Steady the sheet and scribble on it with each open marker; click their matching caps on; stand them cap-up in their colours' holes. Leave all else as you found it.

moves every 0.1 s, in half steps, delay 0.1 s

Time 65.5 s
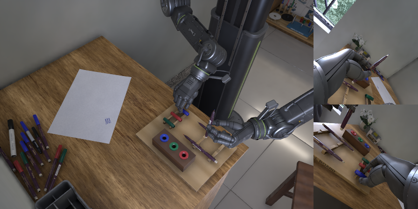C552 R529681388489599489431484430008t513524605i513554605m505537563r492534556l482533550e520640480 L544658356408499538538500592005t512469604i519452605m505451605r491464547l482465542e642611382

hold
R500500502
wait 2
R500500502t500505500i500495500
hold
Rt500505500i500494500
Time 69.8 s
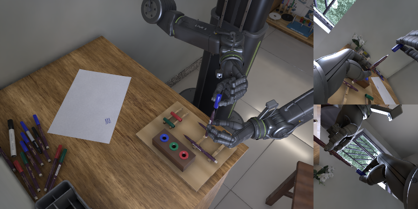C552 R544631357428502430570496428001t514529605i514549605m505538553r492536547l482535543e505632456 L544658356408499538538500592005t512469604i519452605m505451605r491464547l482465542e642611382

R500526504t500506498i500494498l500499502
R500532502t500505498m500499502
R502538502r500500501
R500540502t500505499i501495499m500500502l501500501 Lt503485494i499509496
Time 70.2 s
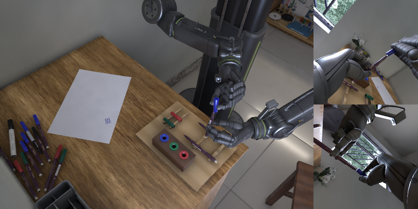C552 R544636357428502430570495428001t514529604i513549605m505537555r492535549l482534544e506632457 L544658356408499538538500592005t512469604i519452605m505451605r491464547l482465542e642611382

R500538504r500500501
R500528504
Rr500499501
R500506502
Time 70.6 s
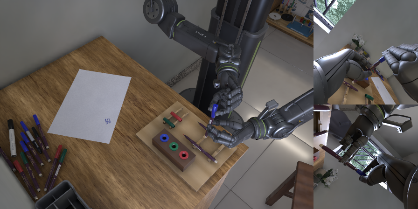C552 R544642357428502430570495428001t514529605i513549606m505537557r492535550l482534545e507633457 L544658356408499538538500592005t513469604i520452605m505452605r491464547l482465542e642611382

hold
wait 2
Rt500502499i500497499
Rt500501500i500500501
R500494502502500500500t500499500i500501500
